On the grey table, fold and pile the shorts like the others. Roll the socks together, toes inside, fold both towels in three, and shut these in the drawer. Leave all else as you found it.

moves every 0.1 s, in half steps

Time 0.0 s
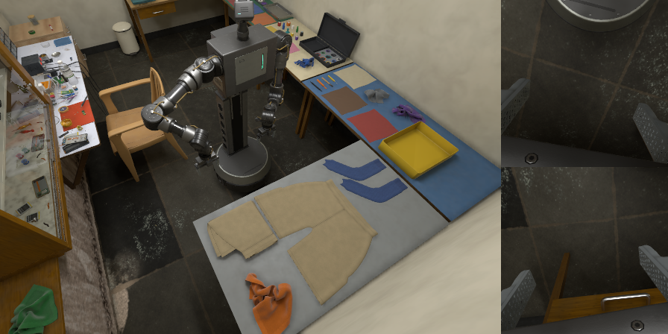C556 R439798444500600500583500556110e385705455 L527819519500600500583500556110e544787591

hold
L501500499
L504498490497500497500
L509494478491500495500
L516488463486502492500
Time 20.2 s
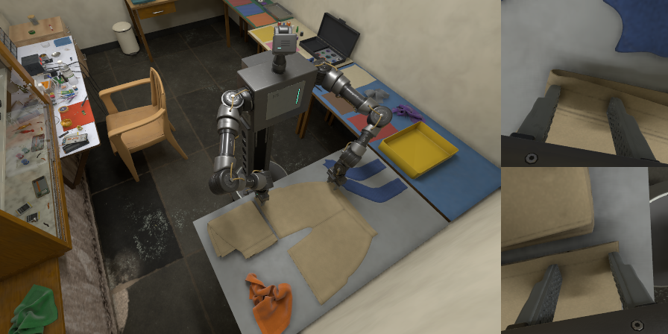C556 R514820404500600500451500587051e472717374 L624820430500600500549500413051e658711463

R500506500 L500506500
L500506500
R500504500 L500506500
L500506500
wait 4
R500504500500500500490 L500504500500500500490
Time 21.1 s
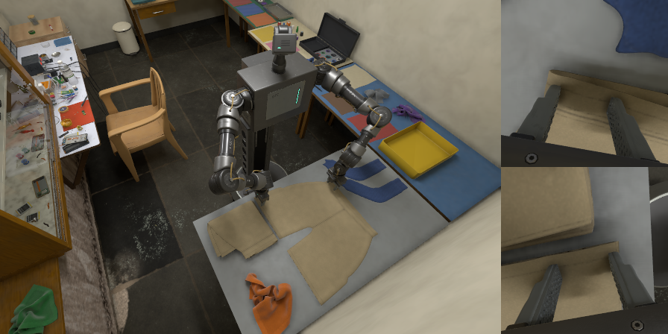C556 R514820404500600500451500587051e472717374 L624820430500600500549500413051e657711463

R500504500500500500490 L500504500500500500490
R500504500501500501490 L500506500500500500490
R500506500501500501490 L501506501500500500490
R500504500500500500490 L501504501500500500490
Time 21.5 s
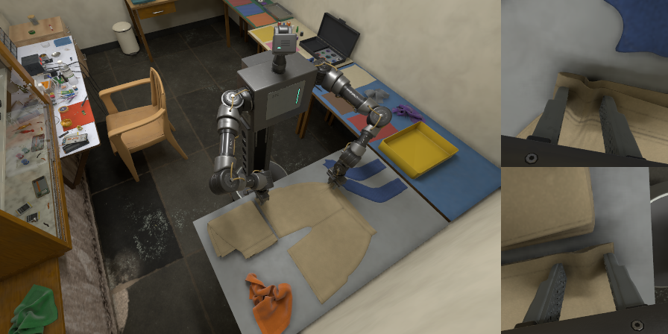C556 R514820404500600500451500587041e472717374 L623820430500600499549499413032e657711463

R499504501500500500490 L501504501501500501490
R499506501501500501490 L501506501503500500490
R499504501501500501490 L501506501501498499490
R497504500500500500490 L501506501500500500490
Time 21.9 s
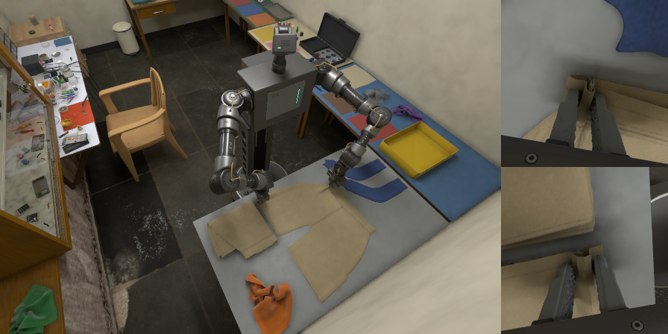C556 R514820404500600500451500587021e472717374 L623820430500600500549500413012e657711463

R497506500500500500490 L501506501500500500494
R497506500501500501493 L501504501500500500494
R497504500501500501493
R496506502501500501495 L501506501
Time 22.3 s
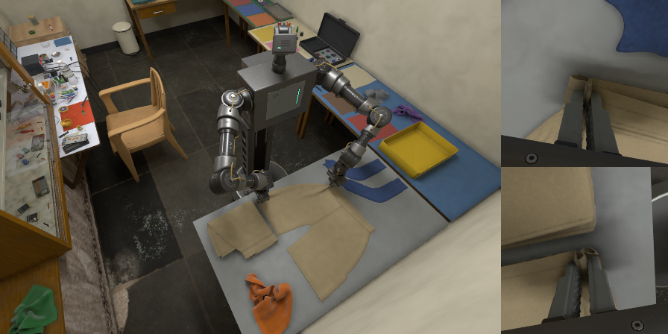C556 R514820404500600499451501587010e472717374 L623820430500600500549500413006e657712463

R496506502501500501495
L501506501501500499490
hold
R497504503
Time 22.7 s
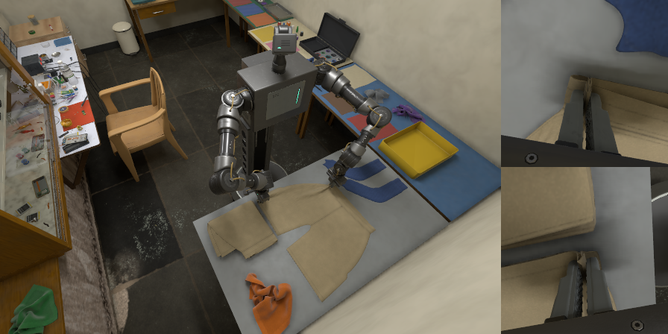C556 R514820404500600500451500587007e472717374 L623820430500600500549500413005e657712463

hold
R497506500 L501504501
R497506500
hold
L501506501
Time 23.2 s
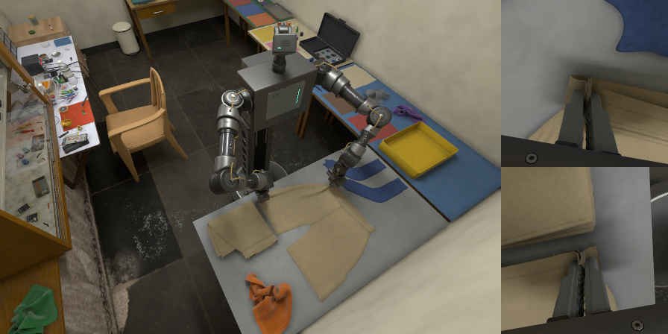C556 R514820404500600500451500587004e472717374 L623820430500600500549500413005e657712463

R497504500500500500490
hold
R497506500
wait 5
R500498494 L504500498
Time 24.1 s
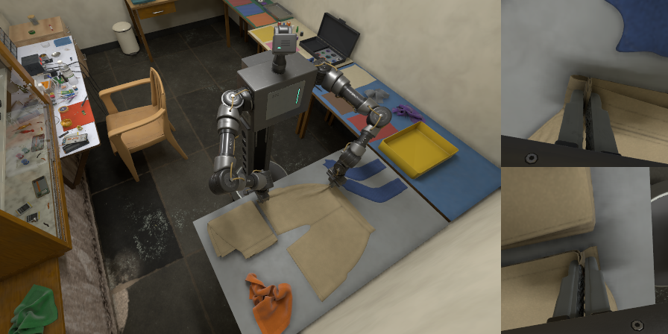C556 R514820404500600500451501587004e472717374 L623820430500600500549500413005e657712463

R502488489 L505496494
R508476480501500501500 L508490488
R513464474 L510482487500498500500
R516460471 L510478487
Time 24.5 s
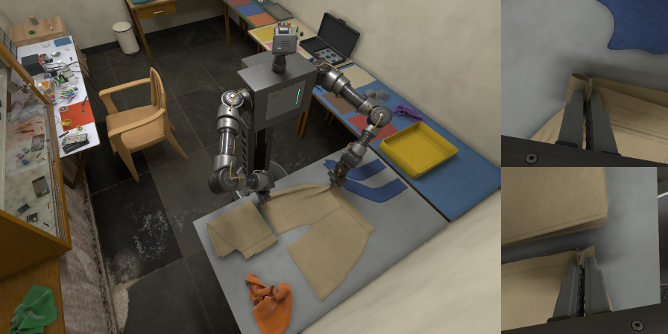C556 R515817401500600500451500587004e472713373 L624819428500600500549500413005e657710463

R516460471 L509478484
R516460471 L509478484
R516460468 L509478484
R517460470 L509480484
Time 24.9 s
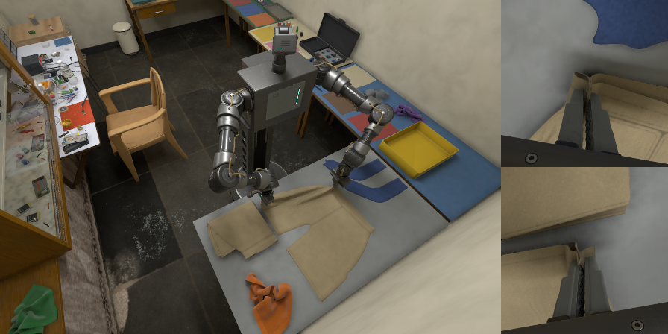C556 R519808394500600500451500587004e472706372 L626814425500600500550500413005e658707462

R516462471 L509480484500500500500
R516462471 L509478484
R517462470 L509480484
R516462468 L509480484
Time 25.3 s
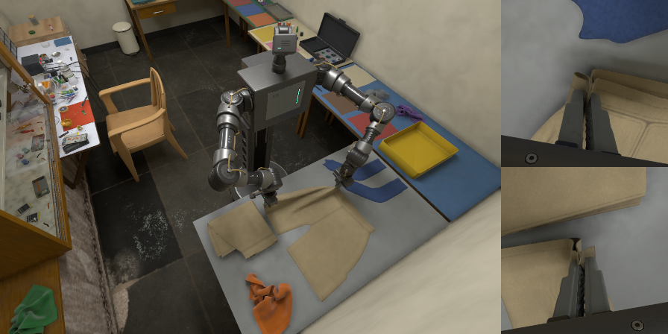C556 R522801389500600500451500587004e473700371 L628810422500600500550500413005e658704462

R516462468e508464497 L509480484e500492497
R517462470 L509480484e497482494
R517462470 L509480484
R519462468 L509478481
